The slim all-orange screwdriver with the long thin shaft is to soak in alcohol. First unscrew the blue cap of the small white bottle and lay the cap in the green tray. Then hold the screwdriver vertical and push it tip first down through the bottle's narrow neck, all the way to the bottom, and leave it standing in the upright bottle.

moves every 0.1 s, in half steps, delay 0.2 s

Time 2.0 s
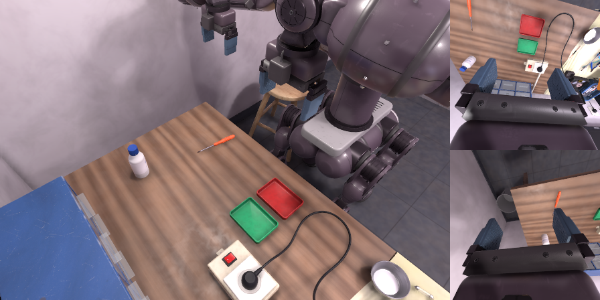C549 R493609455500600500565500424094e466594531 L528588361501600501564500423094e598555312

hold
R501500498502502494500e500490503
R500500497504508488500e501472508
R500502493510516473500e502454511
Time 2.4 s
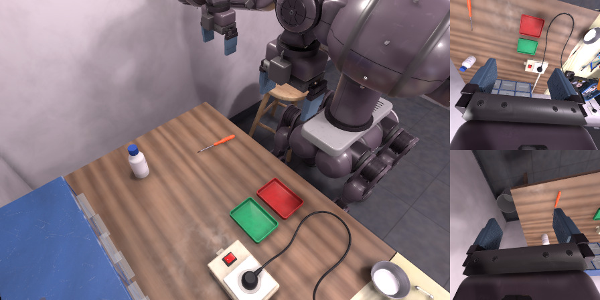C549 R493609455501600501564500423094e466593531 L528588361501600501564500423094e598555312

R503502490517526458500e501448506
R501500486525536444500e496472492
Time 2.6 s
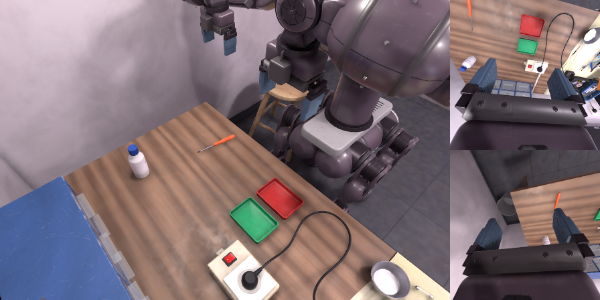C549 R493610454509599504560497420094e467589532 L528588361501600501564500423094e598555312

R500498483532542437500e488512479
R500500480539542434500e485538464
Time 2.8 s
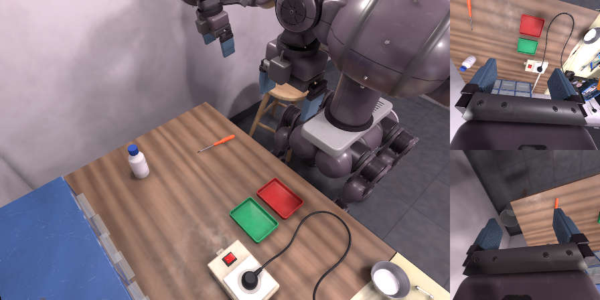C549 R494609453529595509549494413094e466585531 L528588361501600501564500423094e599555312

R498498479546540435500e486544462
R497492480552538437500
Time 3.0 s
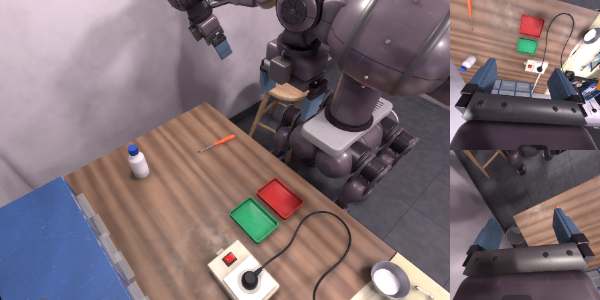C549 R493610451552584515534496406094e465589528 L528588361501600501564500423094e598555312

R496490479558534439500
R492494477564530441500
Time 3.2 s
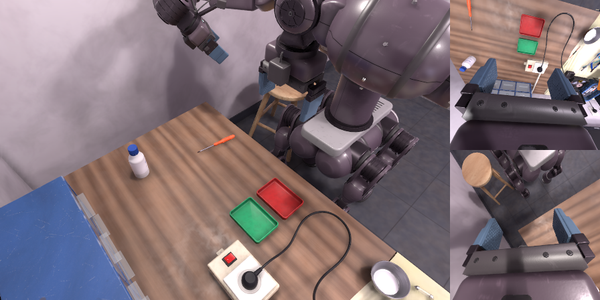C549 R493609449572567520521507402094e464593524 L528588361500600501564500423094e599555312

R488494473567524443500
R485492474571520445500e494528468
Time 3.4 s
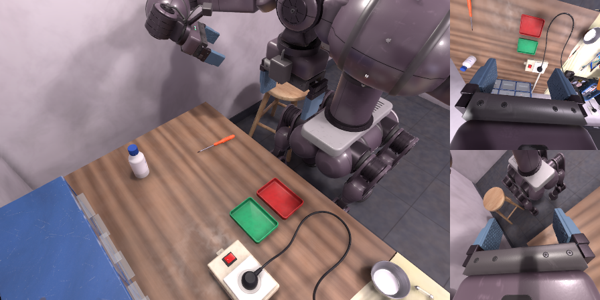C549 R492608446586544524514526404094e463597520 L528588361501600501564500423094e599555312

R484490475572514447500e494524471
R480492473575508446500e498526473
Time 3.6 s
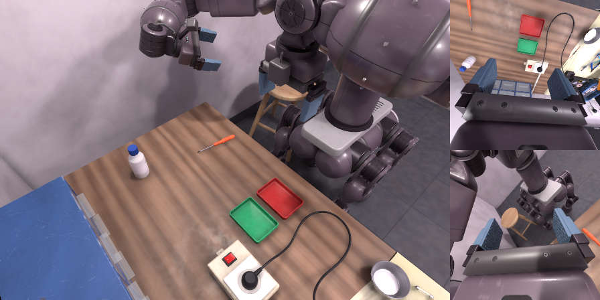C549 R491607444594520526514546412094e462601517 L528588361501600501564500423094e598555312

R477494470575502446500e501538476
R476494469577496447500e502534477
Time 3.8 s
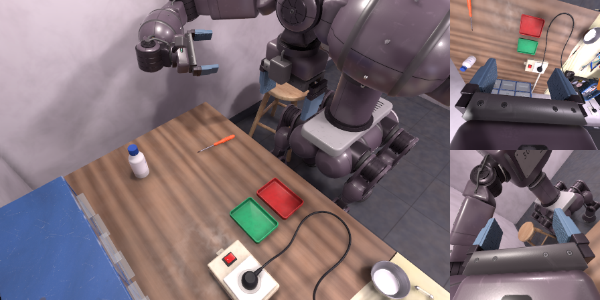C549 R489606441597495524522564426094e462603514 L528588361501600501564500423094e598555312

R473496470577490447500e503528482
R470498467575484446500e502520484
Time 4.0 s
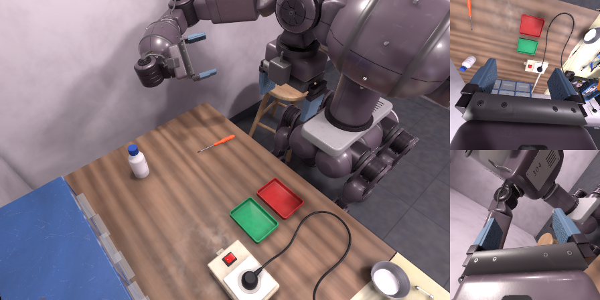C549 R486606437592465519540578451094e462607512 L528588361501600501564500423094e598555312

R468502466571480445500e502520487
R466504465568476446500e503518490
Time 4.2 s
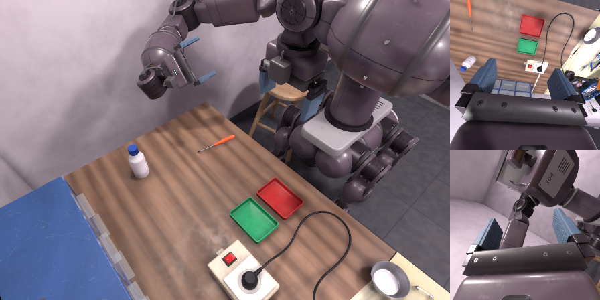C549 R483606434582444513557578475094e462609510 L528588361501600501564500423094e598555312

R465504464566472445500e503514492
R465508464563466442500e504514495
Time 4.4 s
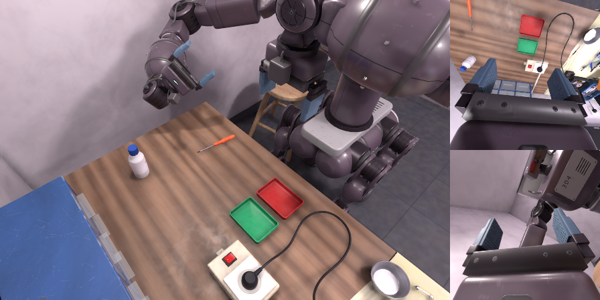C549 R480606431572431506569572493094e462611509 L528588361501600501564500423094e598555312

R463512462560464440500e504512498
R460516460557460437500e503510500
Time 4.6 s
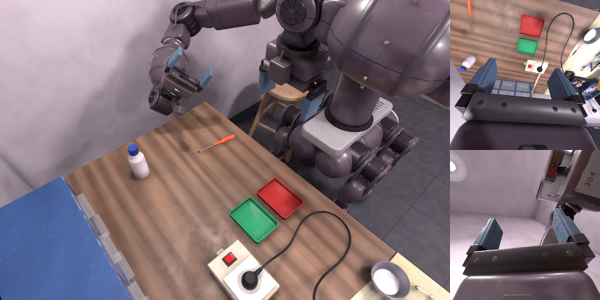C549 R476607427557418496582556516094e463612508 L528588361501600501564500423094e598555312

R459516462553458435500e503506502
R459520462547456433500e502506504
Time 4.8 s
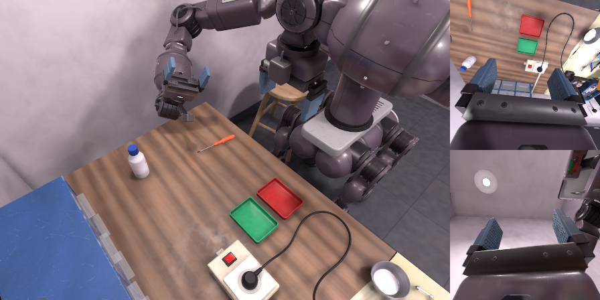C549 R472608423539409485588531537094e463613508 L528588361501600501564500423094e598555312

R459524462544456431500e502504507
R458530459539454427500e501502506
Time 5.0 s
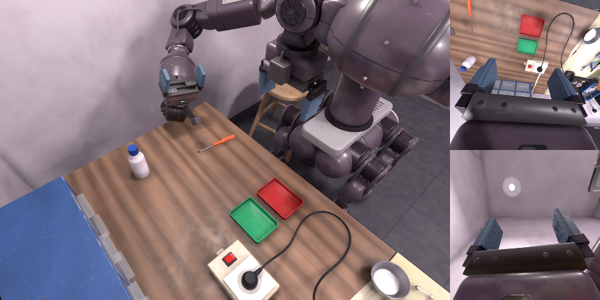C549 R468610419520406474585503553094e463614508 L528588361501600501564500423094e598555312

R460530460533454425500e501498506
R460532460527456423500e501496506
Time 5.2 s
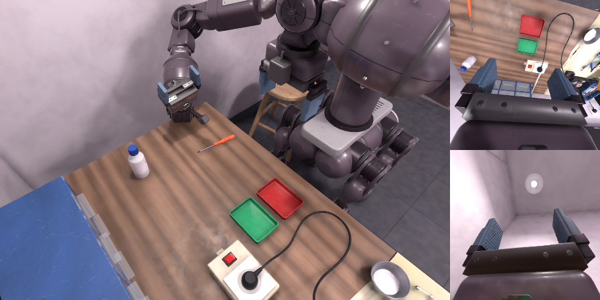C549 R464613415501408462572474564094e463614509 L528588361501600501564500423094e598555312

R460536460524458421500e501494508
R462540461521458418500e500494507
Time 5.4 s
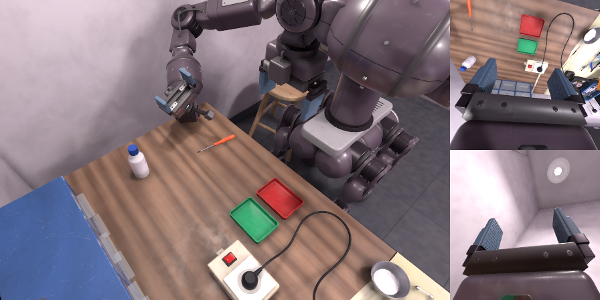C549 R460616411484414452551451570094e463614509 L528588361501600501564500423094e598555312

R463542462516460415500e498492509
R463542462513464412500e498492506
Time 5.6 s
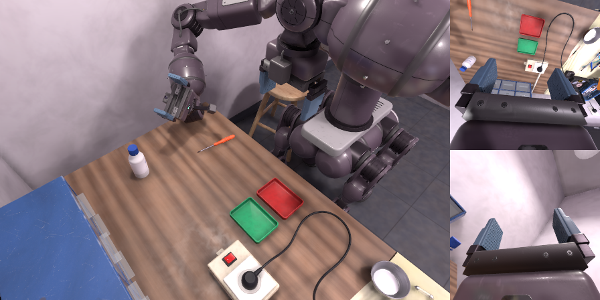C549 R456620407468425442524434571094e463614509 L528588361501600501564500423094e598555312

R464544461509468412500e498490503
R466546462505472409500e497490500
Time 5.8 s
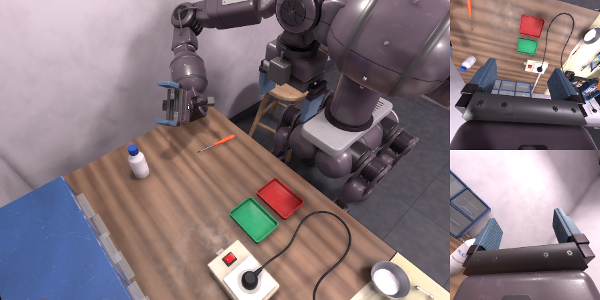C549 R451626402453444432485429568094e463613510 L528588361501600501564500423094e598555312

R466548465501476408500e497490498
R470550467499482407500e496492495
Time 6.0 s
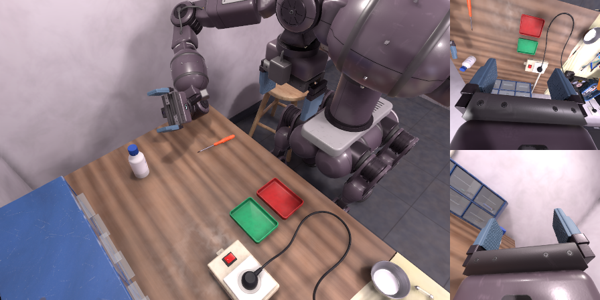C549 R448629399446457427464434566094e463612510 L528588361501600501564500423094e598555312

R472550467497486408500e496492492
R476546469495490414500e496494489
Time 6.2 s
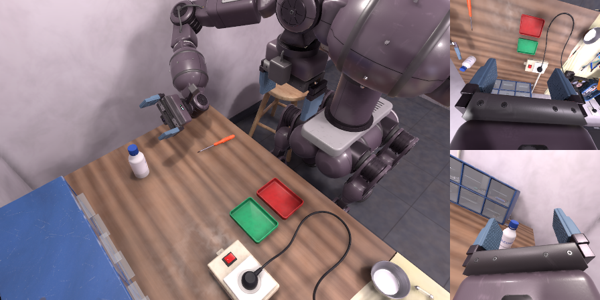C549 R445635396440476423440450562094e463611510 L528588361501600501564500423094e598555312

R478540473495496424500
R484532481497498440500
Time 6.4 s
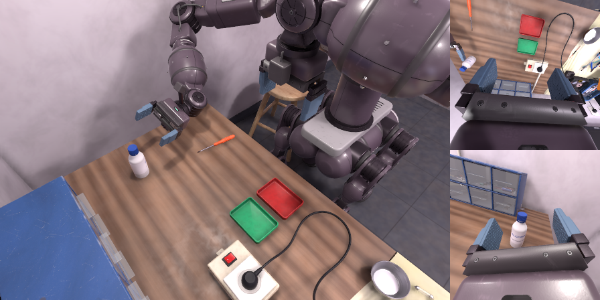C549 R442641392439497421423478560094e462611508 L528588361501600501564500423094e598555312

R491520486499500462500e496488489
R495512494498500479500e494484491
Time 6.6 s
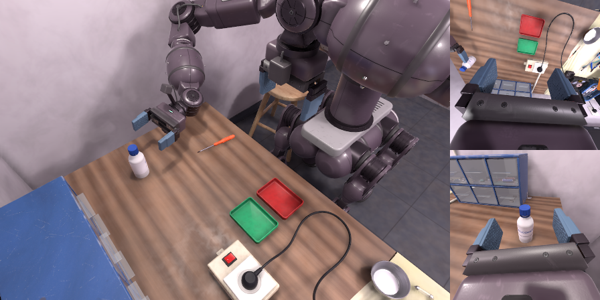C549 R441643390439506421421492560094e462610507 L528588361501600501564500423094e598555312

R498504496500500490500e495488494
hold
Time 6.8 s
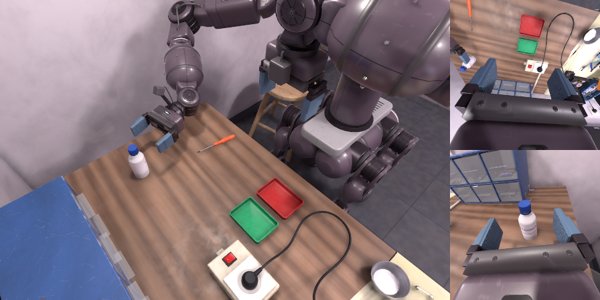C549 R440644389440511421420499560094e461609506 L528588361500600501564500423094e599555312

hold
hold
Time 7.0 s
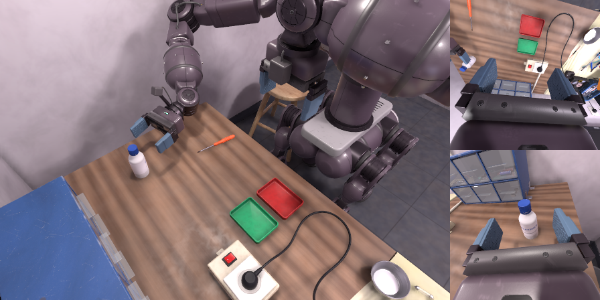C549 R440645389440512421420500560094e461608506 L528588361501600501564500423094e598555312

hold
hold
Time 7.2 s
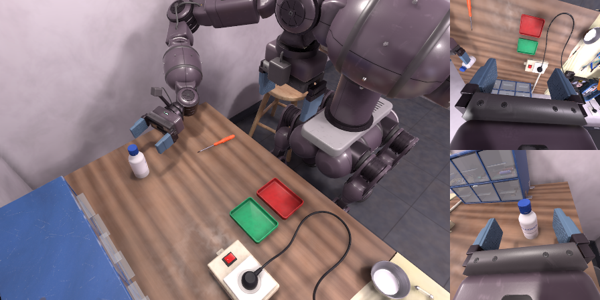C549 R440644389440512421420500560094e461608506 L528588361501600501564500423094e598555312

hold
hold
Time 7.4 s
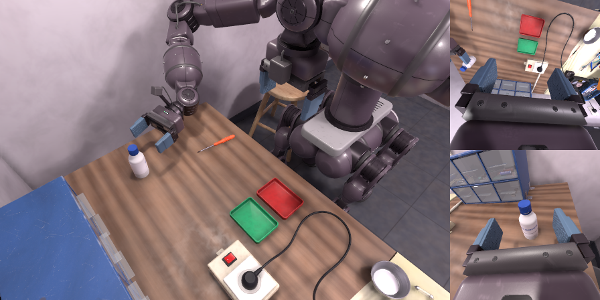C549 R440645389440512421420500560094e461608506 L528588361501600501564500423094e598555312

R495510494500500500495
R488524483500500500483
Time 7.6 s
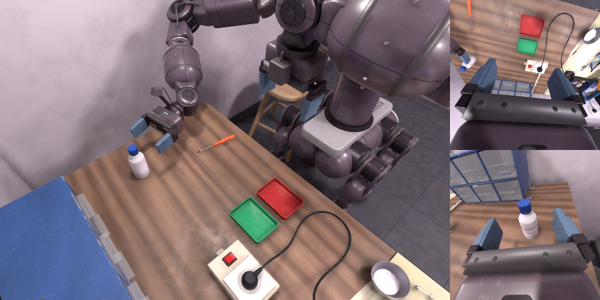C549 R440645389440512421420500560094e461608506 L528588361501600501564500423094e598555312

R479544472
R473554462500500500480
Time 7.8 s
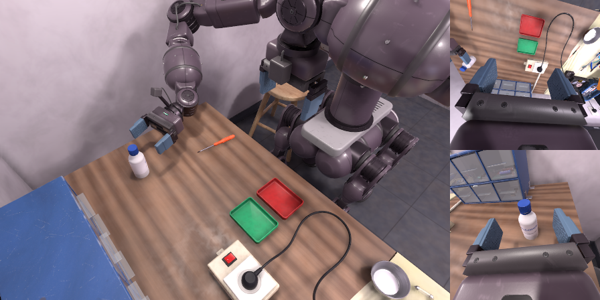C549 R439647388440512421420500560087e461610505 L528588361501600501564500423094e598555312

R472552461
R473540462500500500497e507528458
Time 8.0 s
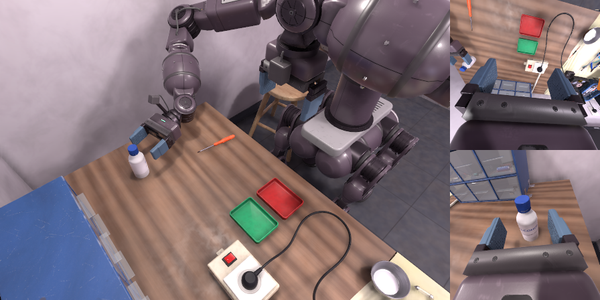C549 R436652384440512421420500560067e462615501 L528588361501600501564500423094e598555312

R479526474
R487514480
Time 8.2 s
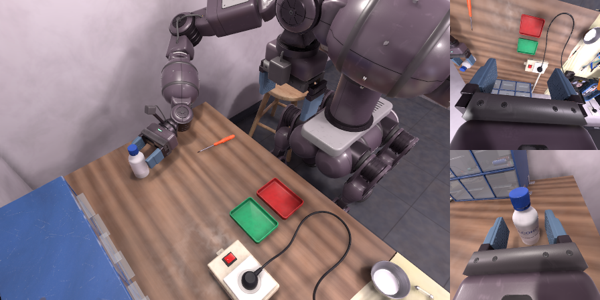C549 R433657380440512421420500560064e463618497 L528588361501600501564500423094e598555312

hold
R498502496
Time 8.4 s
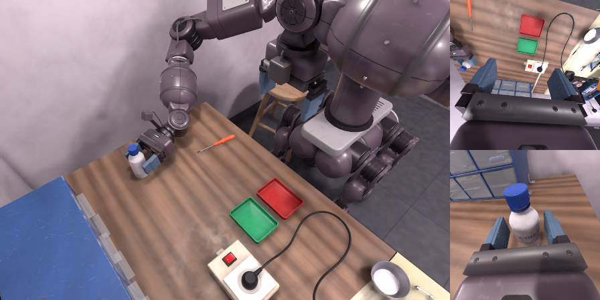C549 R432659378440512421420500560064e463619494 L528588361501600501564500423094e598555312

hold
hold
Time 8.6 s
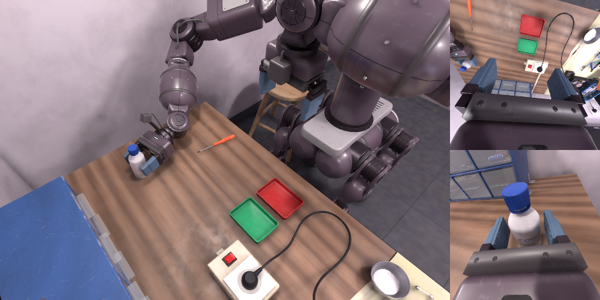C549 R432659378440512421420500560064e463619494 L528588361501600501564500423094e598555312

R500500500500500500473
hold
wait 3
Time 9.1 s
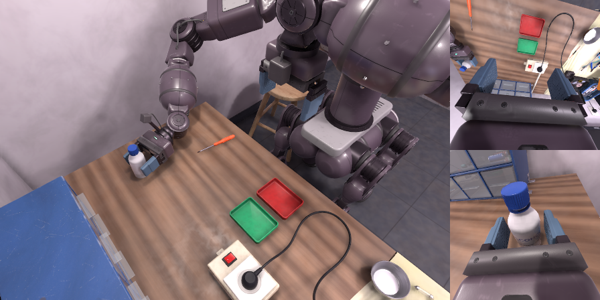C549 R432659378440512421420500560064e463619494 L528588361501600501564500423094e598555312

hold
hold
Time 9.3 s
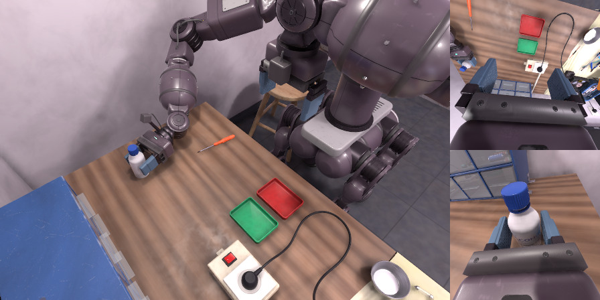C549 R432659378440512421420500560043e463619494 L528588361501600501564500423094e598555312

hold
R500500500500500500494 L497500500
L486504502503500500500
L470508507504502498492
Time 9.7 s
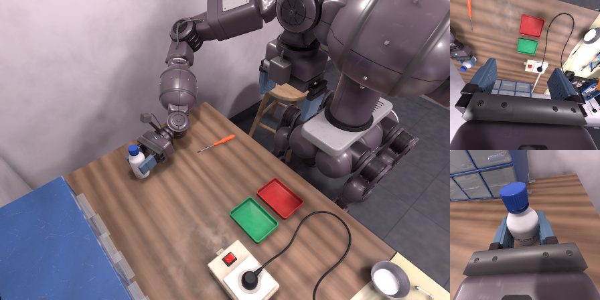C549 R432659378440512421420500560042e463619494 L528588361501600501564500423094e598555312

L441518516507504498500
L413528523508504496485
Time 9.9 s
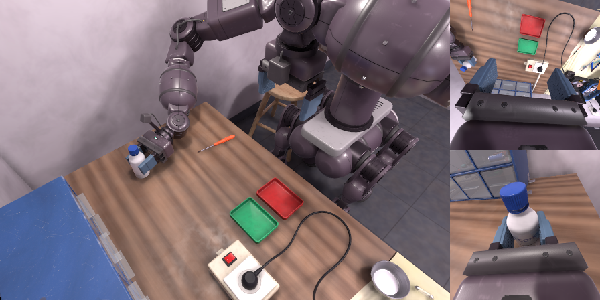C549 R432659378440512421420500560042e463619494 L526589362501600502564501423094e596556313

R499500502 L391540529510506497500
R500498500 L382548531508506496493e399528549
